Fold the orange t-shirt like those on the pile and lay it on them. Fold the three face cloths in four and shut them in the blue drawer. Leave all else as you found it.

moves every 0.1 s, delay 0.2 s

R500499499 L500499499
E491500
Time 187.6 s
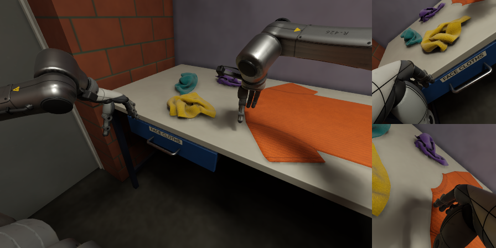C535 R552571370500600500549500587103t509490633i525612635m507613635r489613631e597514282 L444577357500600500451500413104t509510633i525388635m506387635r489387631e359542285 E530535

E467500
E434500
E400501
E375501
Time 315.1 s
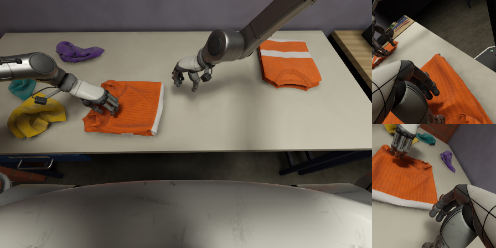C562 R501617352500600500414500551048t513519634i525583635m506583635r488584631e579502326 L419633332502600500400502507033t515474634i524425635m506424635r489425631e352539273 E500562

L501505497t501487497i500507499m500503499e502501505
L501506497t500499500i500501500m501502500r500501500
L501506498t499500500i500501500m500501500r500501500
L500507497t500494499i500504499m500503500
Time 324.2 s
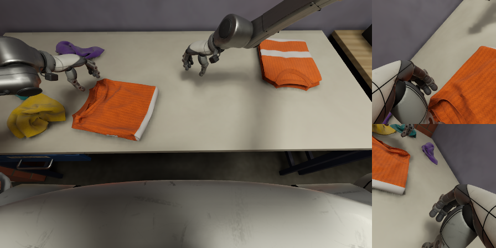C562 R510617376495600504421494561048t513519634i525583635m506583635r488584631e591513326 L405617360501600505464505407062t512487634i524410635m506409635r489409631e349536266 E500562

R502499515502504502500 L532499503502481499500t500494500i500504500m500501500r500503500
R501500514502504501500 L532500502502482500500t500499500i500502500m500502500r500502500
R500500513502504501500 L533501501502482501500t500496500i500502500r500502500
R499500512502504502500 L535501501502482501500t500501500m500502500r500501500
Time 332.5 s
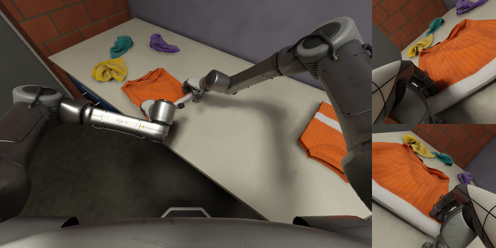C555 R505647395489598513438483576048t513519634i525583635m506583635r488584631e582548330 L462647361489598514562518424050t513482634i524416635m506416635r489416632e400580317 E500555

Rt500501500i500499500m500499500r500499500 Lt500499500i500502500m500502500r500502500
Rt500504500i500498500r500496500 L500501500t500497500m500501500r500505500
Rt501510499i500495499m500497499r500494500 Lt501490499i500505499m500503499r500506500
R499501500t501515498i500492499m500496499 L499501500t501483498i500509499m500505499
Rt500497500i500501500m500499500r500502500 Lt500501500i501500500m500501500r500498500
R500499499m500501501
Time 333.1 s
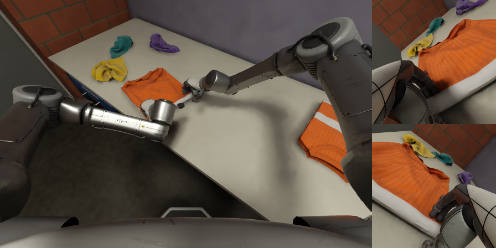C555 R505648395489598513438483576036t515527633i525579635m506581634r488578631e582548330 L461648362489598514562518424037t515473633i525421635m506419635r489421632e400580316 E500555

Rt499493501i500503501m500500501r500502500 Lt499508501i500497501m500500501r500499500
Rt499497501m500499501
R500500500t500500501r500498500 L500500500t500500501i500501500r500502500
Ri500499500r500497500 Lr500503500
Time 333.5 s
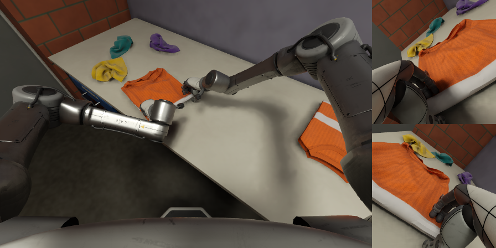C555 R505647395489598513438482576042t514522634i525581636m506581635r488581631e582548330 L461647362489598514562518424042t514477634i525419636m506419635r489419632e400580317 E500555

Rt500506499i500496499m500498499r500494500 Lt500494499i500504499m500502499r500506500
R500501500t501513498i500492499m500496499 L500501500t501488498i499508499m500504499
Rt501519496i499489498m500494499 Lt501483496i499510498m500505499
R499499499t502522493i499487497m500492498r500498500 Lt502479494i499513497m500507499r500502500
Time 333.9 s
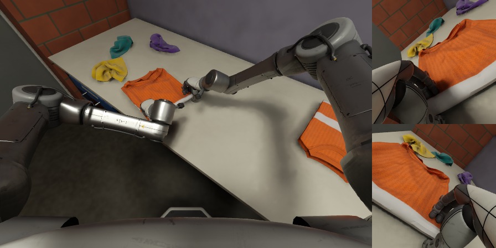C555 R505648395489598513438483576030t515530633i525576635m506578635r488575631e582548330 L461648362489598514562518424031t515470633i525424635m506422634r489425632e400580316 E500555

R500499499t501514496i499490498m500493499r500496500 L500499499t501484495i499512497m500507499r500503500
Rt499507499r500496500 Lt500490497m500506499r500504500
R500500500t498499501i500497500r500496500 L499500500t499497500i500505500m500504500r500504500
Rt498498501m500498500r500496500 Lt498499501r500503500
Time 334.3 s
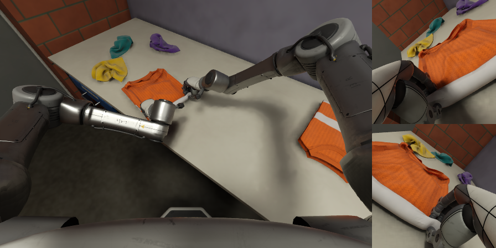C555 R505647396489598514438482576010t518544630i524568634m506572634r488572631e582548330 L461647362489598514562518424011t518456630i524432633m506427634r489428632e400580316 E500555

Rt498496501i500499500r500496500 Lt499499501m500503500r500503500
Rt499498501i500499500 L500500500t499497500i500505499m500504500r500503500
R499500500t499505499i500496499m500497500 L499500500t499497499r500503500
Rt500506498 L499500500t499499500i500503500r500503500
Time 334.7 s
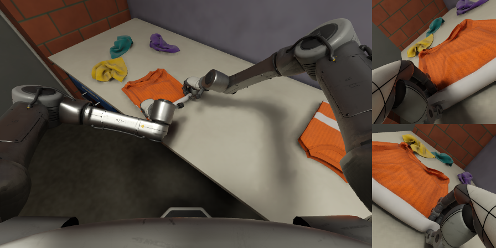C555 R504648396489598513438482576014t517539632i524568634m506570634r488567632e582548330 L461647362489598514562518424012t517459632i525433634m506429634r489432632e399579316 E500555

Rt500506499 Lt499501500i500501500m500502500
Rt500506498i500496499m500497499r500499500 Lt499500500m500502500
Rt500511496i499493498m500496499 Lt500496499i499503499m500503499r500501500
R500500500t501514495i499490498m500494499 L500500500t500493498i499505499m500504499
Rt501521491i498487496m500493498r500499500 L499500500t501485495i499509497m500506498
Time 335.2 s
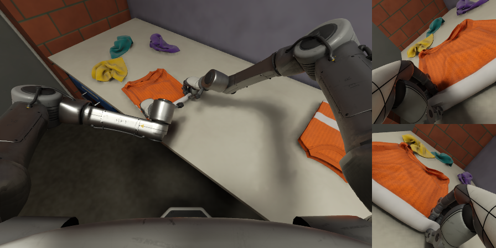C555 R504647396489598514438482576009t517542631i525566634m507568634r488566631e581548330 L461647362489598514562518424014t517462633i525434634m506430635r489435632e399579316 E500555

Rt501520492i498486496m500493498r500498500 Lt502480492i499512496m500507498
R500501500t501520491i498485495m499492497r500497500 Lt502478491i499513495m500508497r500501500
Rt501520491 L500501500t502477490i498515495m500509497
Rt501519491m499492497r500497500 L499501501t502477489i498516494
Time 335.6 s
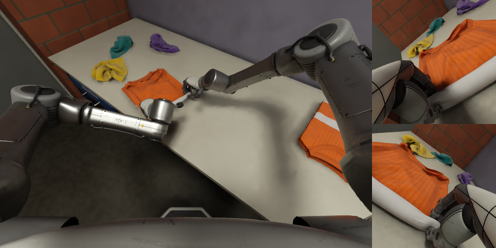C555 R504647397488598514438482576004t518546631i524565635m507566634r488564632e581548331 L460647363489598514562518424008t518457632i525435634m506432634r489436632e399579317 E500555

Rt501517493i499486495m500493498 Lt502477489r500501500
Rt501515494i499487496 Lt502478490i498515494r500502500
Rt501518492i499485495m500492498 Lt502478490m499510497
R500501500t502521490i498483494m500491497 Lt502476489i497517494
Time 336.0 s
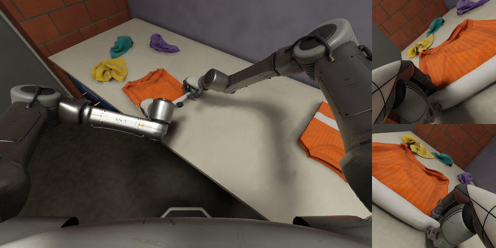C555 R504647397488598514438482576003t518545631i525565635m506566635r488562632e581548331 L460647363489598514562518424007t518457632i525436634m506433635r489438632e399579317 E500555

Rt502522489m500490496r500498499 Lt502475489
R500502500t502523489i497482493 L499501500t502475488m500510496
Rt502523489 L499501500t503474488i498518493m500511496r500502500
R500502499t502523489 Lt503474488
Rt502524489 L499501500t503474488
Rt502524489 Lt503474488
Rt502524489m499490496 Lt503473488
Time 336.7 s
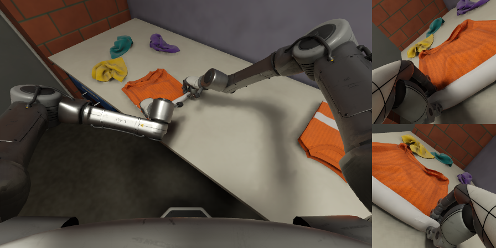C555 R503647397488598514438482576003t518546631i524565635m506565635r488561631e581548331 L460647363489598514562518424006t517457632i524436635m506433635r489439632e399579317 E500555

Rt502524488r500498500 Lt503473488
Rt502524488 Lt503473488m500511496
Rt502524488 Lt503473487i498519493r500501499
Rt502524488 Lt503473487
Rt502524488 Lt503473487r500502499
Rt502524488 Lt503473487i499519492m499512496
Rt502524488 Lt503472487
R501500500t502524488 L499500500t503472487
R501498500501501500500t502524488 L499498500501500501500t503472487i497519492m500512495
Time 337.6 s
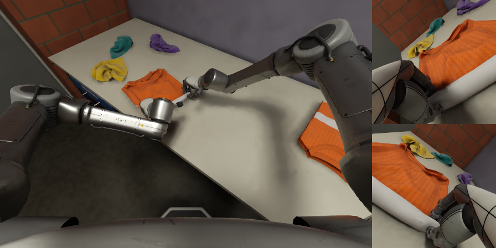C555 R503647397488598514438482576003t518546631i524565635m506565635r488560631e581548331 L460647363489598514562518424006t517457633i525436635m506434636r489440631e399579317 E500555

R501495499502502501500t502524488 L499494501502501502500t503471486r500502500
R501491499503502502500t502524488 L499490501503502502500t503471486e500492503
R502487499504502503500t502524488i498481493 L499487501503503502500t503472486
R501484499504503503500t502524488 L499485501503503502500t503472486
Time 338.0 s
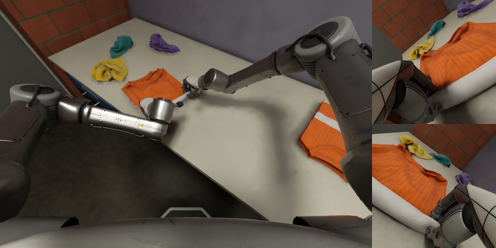C555 R504644397487598517440478577002t518546631i524564635m506565635r488560631e582547330 L460644364487598517560522423006t517457633i525437635m507434636r489440632e399578317 E500555

R501483499503503502500t502524488m500490496 L499483502503502503500t503472487
R501482500503503502500t502525488 L499482502504502503500t503472487
R502481499505503503500t502525488m499489496e505492498 L499481502505504503500t503472487
R502479498506504504500t502525488i498481492r500498500e506492498 L499479503506505504500t503472487
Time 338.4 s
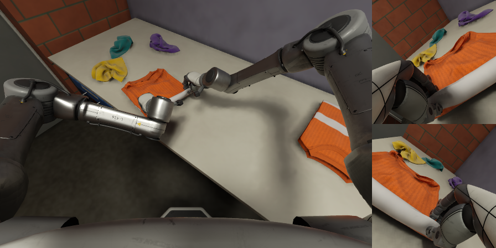C555 R504638397485596522444473578002t518545632i524564635m507565635r488560631e585543329 L459638365484596522557527422006t517457633i525437635m507434636r489441632e398574318 E500555

R503476497506505504500t502525488e510494497 L498477505506505504500t503472487e498484504
R504474497506505504500t503525488m500489495e513496496 L498474506506505504500t503472487e497482504
R505472497507505504500t503526488 L498472506507505504500t503472487e497483503
R504471497507505504500t503526488 L499472506507505504500t503472487i497520492e498483503
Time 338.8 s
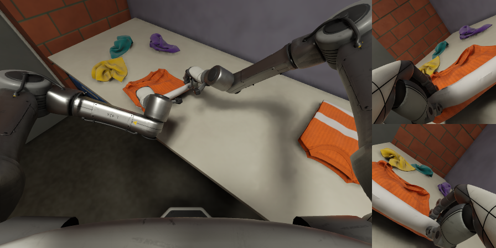C555 R505627397480592533452462579002t518546632i526564635m506565636r488559632e589538328 L458627368480592533548538421005t517457633i525436635m507434636r489441632e396567319 E500555

R505471496506505504500t503526487 L500471506507505504500t503472487
R505472496506506504500t503526487m499488495 L501471505506506504500t503472487i496520492m499513495
R505471496506506503500t503526487 L501471505506506503500t503471486r500502499
R505470495506506502500t503526487e502484497 L502470506506506502500t503471486e495479501
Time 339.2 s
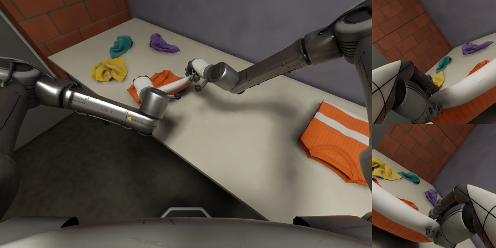C555 R507616396478588542460453579002t518546632i526564635m507565636r488559632e594533326 L458616371478588542540547422005t517457633i527437636m506434636r489440632e395560320 E500555

R507469495506507502500t503526487r501498499e500481497 L503469506505507502500t503471486m500513494
R507469495505507502500t503526487i496480492 L503468507505507502500t503471486i497521491r500502500
R508469495505506502500t503526487 L503468507506507502500t503471486
R508469494505506501500t503526487e503485495 L504469506506506502500t503471486
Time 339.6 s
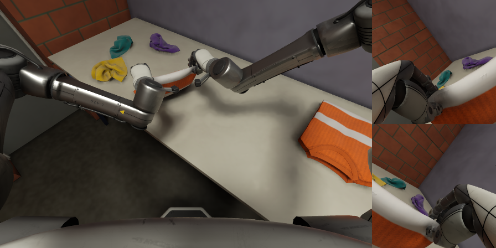C555 R510603395480584551469445578002t518546632i526564636m506565636r489559632e596525324 L459603375480584551531555422005t517457633i525436636m506434637r489441631e393551320 E500555

R509469493506507501500t503526487e503484495 L504468506506506502500t503471486
R509469493506507502500t503526487e502486495 L503469505506507502500t503471486
R508469492505506502500t503526487e503486494 L503469504505507502500t503471486
R508469492504506501500t503526487e502486494 L504470503504506501500t503471486
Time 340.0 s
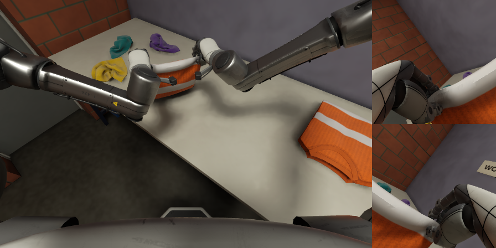C555 R514588393484578560480437575002t518546632i527563636m506565636r489559632e598518321 L461588378483578560521563425005t517457633i527437636m506434637r489441632e390543318 E500555

R509470492504506500500t503526487m500487494e504485493 L504470503504506501500t503471486
R509471491504506500500t503526487e503485493 L505470502504506501500t503471486
R509471490503506500500t503526487r500498500e502486493 L506471501504506500500t503471486
R509471490503506500500t503526487e503484492 L507471499504506500500t503471486
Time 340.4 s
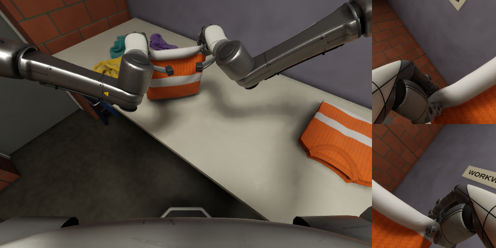C555 R518575390488574566486433573002t518546632i527563636m507565636r489559632e600511317 L463575380488574566513567427005t517457633i527437636m506434637r489442632e387535316 E500555

R510471489504506500500t503526487e503485492 L508471498503505500500t503471486
R510472488504505500500t503526487e503485491 L509471498503505500500t503471486
R510471487503505500500t503526487e504485490 L510471498503506500500t503471486
R510472487503506501500t503526487e504486490 L510472497504506501500t503471486
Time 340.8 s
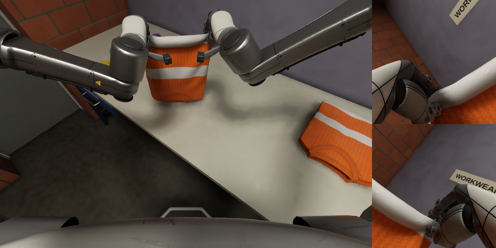C555 R522564386493571570492430571002t518546632i527563636m507565636r489559632e603504313 L466564380492572569508570429005t517457633i527437636m506434637r489442632e386529315 E500555

R510472486503506501500t503526487e503486490 L511471495504506501500t503471486
R510473486503506500500t503526487e503487490 L511473495503506500500t503471486
R508477488503505500500t503526487e501490493 L509478496503504500500t503471486
R506484491502503500500t503526487 L506484496502503500500t503471486
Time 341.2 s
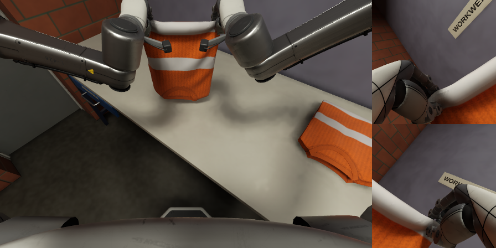C555 R526552381498568573498427568002t518546632i527563636m507565636r489558632e605497308 L471553379498568573502573432005t517457633i527437636m506434637r489442632e386523313 E500555

R503492495t503526487 L503491497t503471486
Rt503526487 L501497499501501500500t503471486
R500499499t503526487 L500499499t503471486
Rt503526487 Lt503471486
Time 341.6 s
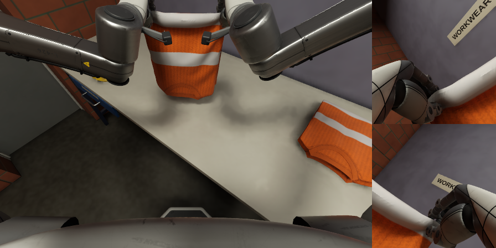C555 R528549379500567574500426567002t518546632i527563636m507565636r489558632e606495306 L473549379500567574500574433005t517457633i527437636m506434637r489442632e386521312 E500555

R500499498501501500500t503526487 Lt503471486
Rt503526487 Lt503471486
Rt503526487 Lt503471486
R500499499t503526487 L500499498t503471486
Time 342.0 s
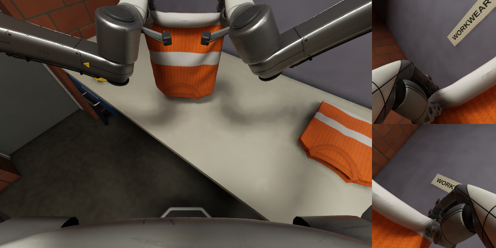C555 R528548379500567574501426567002t518546632i527563636m507565636r489558632e606495306 L473548379500567574500574433005t517457633i527437636m506434637r489442632e385521312 E500555

Rt503526487 Lt503471486
Rt503526487 L500498498t503471486
Rt503526487 Lt503471486
Rt503526487 Lt503471486
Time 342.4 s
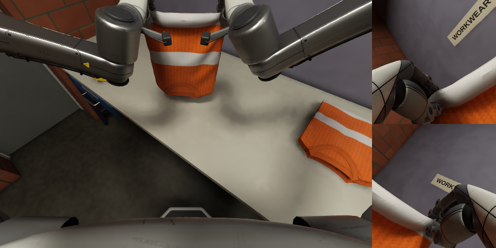C555 R528549379500567574501426567002t518546632i527563636m507565636r489558632e605495306 L473548379500567574500574433005t517457633i527437636m506434637r489442632e385521312 E500555

Rt503526487 Lt503471486
Rt503526487 Lt503471486
Rt503526487 Lt503471486
Rt503526487 Lt503471486
Rt503526487 Lt503471486
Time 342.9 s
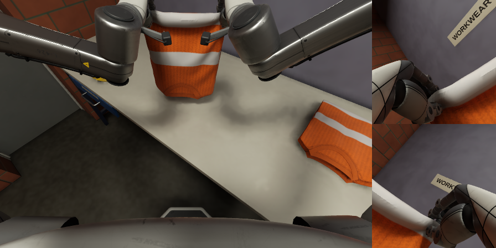C555 R528549379500567574501426567002t518546632i527563636m507565636r489558632e605495306 L473548379500567574500574433005t517457633i527437636m506434637r489442632e385521312 E500555

Rt503526487 Lt503471486
Rt503526487 Lt503471486
Rt503526487 Lt503471486
Rt503526487 Lt503471486
Rt503526487 Lt503471486
Rt503526487 Lt503471486
Rt503526487 Lt503471486
Rt503526487 Lt503471486
Rt503526487 Lt503471486 B500499498
Rt503526487 Lt503471486 B499495490
Rt503526487 Lt503471486 B499490479
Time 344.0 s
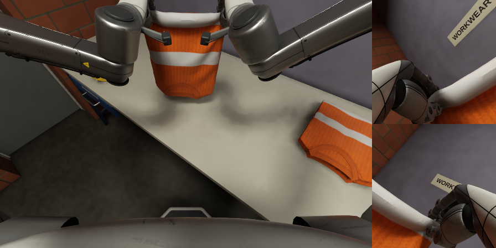C555 R528548379500567574501426567002t518546632i527563636m507565636r489558632e606495306 L473548379500567574500574433005t517457633i527437636m506434637r489442632e386521312 E500555

Rt503526487 Lt503471486 B498485467
Rt503526487 Lt503471486 B497479456
Rt503526487 Lt503471486 B496474446
Rt503526487 Lt503471486 B495471438
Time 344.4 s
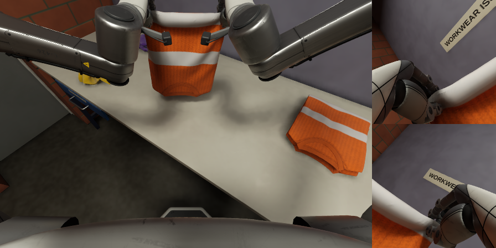C555 R529549379501567574500426567002t518546632i527563636m507565636r489558632e603495308 L473548379500567574500574433005t517457633i527437636m506434637r489442632e383521310 E500555

Rt503526487 Lt503471486 B494468431
Rt503526487 Lt503471486 B494465426
Rt503526487 Lt503471486 B493463422
R502499498500500500500t503526487 L502499498t503471486 B493463421
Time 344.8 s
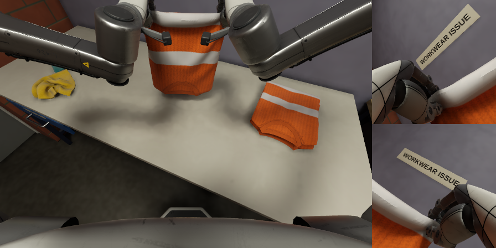C555 R528548378500567574500426567002t518546632i527563636m507565636r489558632e601495309 L473548378500567574500574433005t517457633i526437636m506434636r489442632e381521309 E500555

Rt503526487 Lt503471486 B493464422
Rt503526487 Lt503471486 B494465425
Rt503526487 Lt503471486 B494467429
Rt503527487 Lt503471486 B495470435
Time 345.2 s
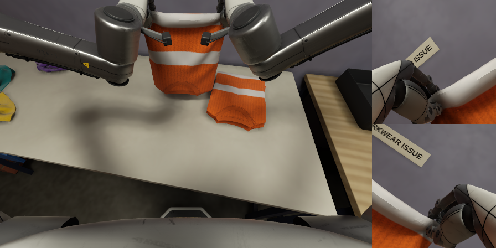C555 R528549378500567574500426567002t518546632i527563636m507565636r489558632e605495306 L473548378500567574500574433005t517457633i526437636m506434636r489442632e385521312 E500555

Rt503527487 Lt503471486 B495473443
Rt503527487 Lt503471486 B496478453
Rt503527487r500498499 Lt503471486 B497483464
Rt503527487 Lt503471486 B499488475
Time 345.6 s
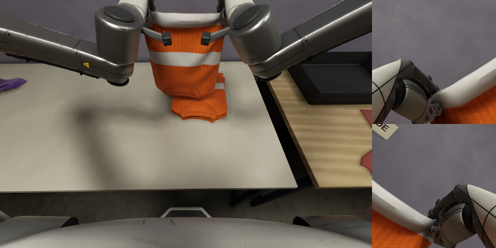C555 R528549378500567574501426567002t518546632i527563636m507565636r489558632e605495306 L473548378500567574500574433005t517457633i526437636m506434636r489442632e384521312 E500555

Rt503527487 Lt503471486 B500494487
R497499500t503527486 Lt503471486
Rt503527486 Lt503471486
Rt503527486 Lt503471486
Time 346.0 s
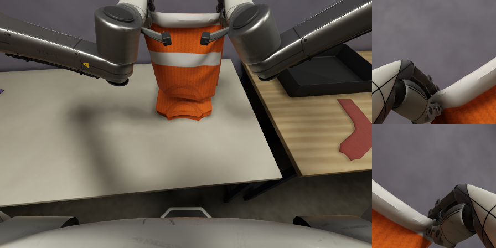C555 R528549379500567574500426567002t518546632i527563636m507565636r489557632e605495306 L472548379500567574500574433005t517457633i526437636m506435636r489442632e384521312 E500555

Rt503527486 Lt503471486
Rt503527486 Lt503471486
Rt503527486 Lt503471486
Rt503527486 Lt503471486
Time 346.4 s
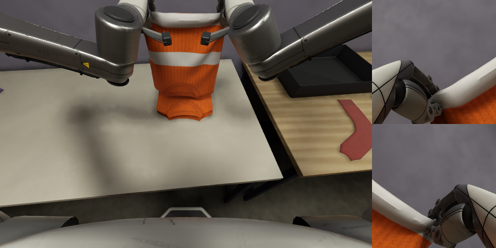C555 R528548379500567574500426567002t518546632i527563636m507565636r489557632e605495306 L473548379500567575500575433005t517457633i526437636m506435636r489442632e385521312 E500555

Rt503527486 Lt503471486
Rt503527486 Lt503470486
Rt503527486 Lt503470486
Rt503527486 Lt503470486
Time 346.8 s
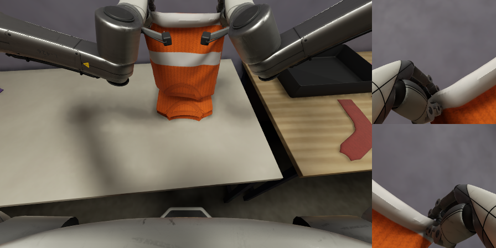C555 R528549379500567574500426567002t518546632i527563636m507565636r489557632e606495306 L473548379500567575500575433005t517457633i526437636m506434636r489442632e386521312 E500555

Rt503527486 Lt503470486
Rt503527486 Lt503470485m500513494
Rt503527486 Lt503470485
Rt503527486 Lt503470485
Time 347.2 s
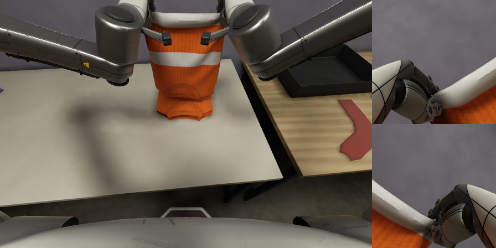C555 R528549379500567574500426567002t518546632i527563636m507565636r489557632e606495306 L473548379500567574500574433005t517457633i526437636m506434636r489442632e385521312 E500555

Rt503527486 Lt503470485
Rt503527486 Lt503470485
Rt503527486 Lt503470485
Rt503527486 Lt503470485
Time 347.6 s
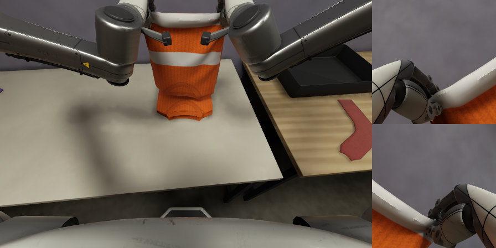C555 R528549379500567574500426567002t518546632i527563636m507565636r489557632e606495306 L473548379500567574500574433005t517457633i526437636m507434636r489442632e385521312 E500555

Rt503527486 Lt503470485
Rt503527486 Lt503470485
Rt503527486 Lt503470485
Rt503527486 Lt503470485
Rt503527486 Lt503470485
Rt503527486 Lt503470485
Rt503527486 Lt503470485
Rt503527486 Lt503470485
Rt503527486 Lt503470485
Rt503527486 Lt503470485e499510502
Rt503527486 Lt503470485e496528504
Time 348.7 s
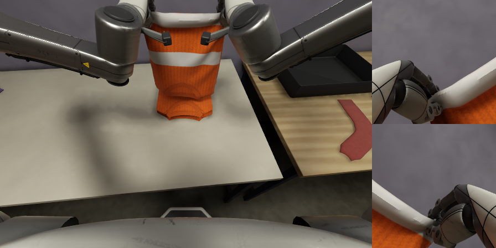C555 R528549379500567574500426567002t518546632i527563636m507565636r489557632e606495306 L473548379500567575500575433005t517457633i526437636m507434636r489442632e385521312 E500555

Rt503527486 Lt503470485e497543506
Rt503527486 L500500499t503470485e499548506
Rt503527486 Lt503470485e503552506
Rt503527486 Lt503470485e506555505
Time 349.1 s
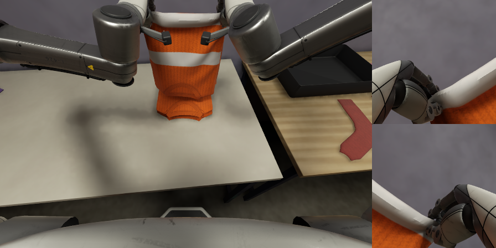C555 R528548379500567574500426567001t518546632i527563636m507565636r489557632e606495306 L473548378500567574500574433005t517457633i526437636m507434636r489442632e384536314 E500555

Rt503527486 Lt503470485e510552504
Rt503527486 Lt503470485e512555502
Rt503527486 L500499499t503470485e517555501
Rt503527486 Lt503470485e522554500
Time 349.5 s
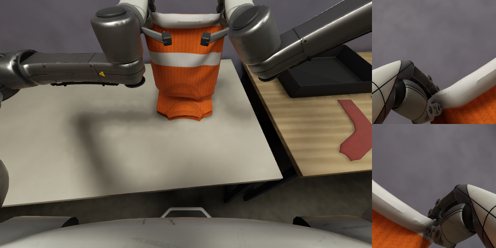C555 R528549379500567574500426567001t518546632i527563636m507565636r489557632e606495306 L473548378500567574500574433005t517457633i527437636m507434636r489442632e388558316 E500555

Rt503527486 Lt503470485e528554499
Rt503527486 Lt503470485e531552497
Rt503527486 Lt503470485e535549495
Rt503527486 Lt503470485e539547493
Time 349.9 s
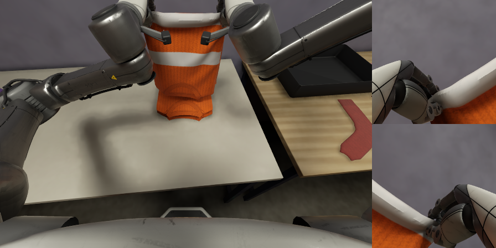C555 R528548379500567574500426567001t518546632i527563636m507565636r489557632e606495306 L473548379501567574500574433005t517457633i527437636m507434636r489442632e399581315 E500555

Rt503527486 Lt503470485e543545492
Rt503527486 Lt503470485e547541490
Rt503527486 Lt503470485e550537489
Rt503527486e503508503 Lt503470485e544528489
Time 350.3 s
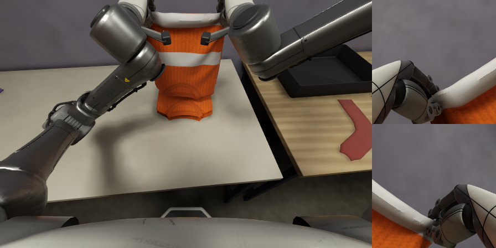C555 R528549379500567574500426567001t518546632i527563636m507565636r489557632e605495306 L473548379501567574500574433005t517457633i527437636m507434636r489442632e417600312 E500555

Rt503527486e511524507 Lt503470485
Rt503527486e517538510 Lt503470485
Rt503527486e517545510 Lt503470485
Rt503527486e515547510 Lt503470485
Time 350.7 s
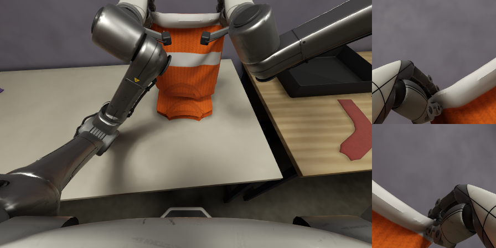C555 R528549379500567574500426567002t518546632i527563636m507565636r489557632e609504309 L473548379500567574500574433005t517457633i527437636m507434636r489442632e428607310 E500555

R499499499t503527486e512549510 Lt503470485
Rt503527486e509549509 Lt503470485
Rt503527486e505550508 Lt503470485
Rt503527486e503551507 Lt503470485
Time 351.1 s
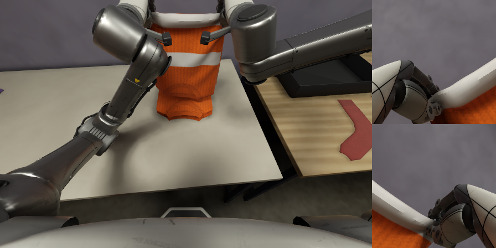C555 R528549379501567574500426567002t518546632i527563636m507565636r489557631e615523312 L473549379500567574500574433005t517457633i527437636m507434636r489442632e428607309 E500555

Rt503527486e499552506 Lt503470485
Rt503527486e496554505 Lt503470485e499501500
Rt503527486e493556504 Lt503470485
Rt503527486e489556503 Lt503470485
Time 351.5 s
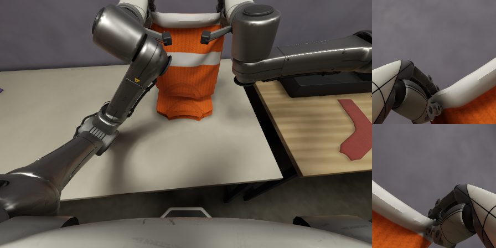C555 R528548379500568574500426568002t518546632i527563636m507565636r489557631e615545315 L473548379500567574500574433005t517457633i527437636m507434636r489442632e428607310 E500555

Rt503527486e484557502 Lt503470485
Rt503527486e479556501 Lt503470485
Rt503527486e475555499 Lt503470485
Rt503527486e469554498 Lt503470485
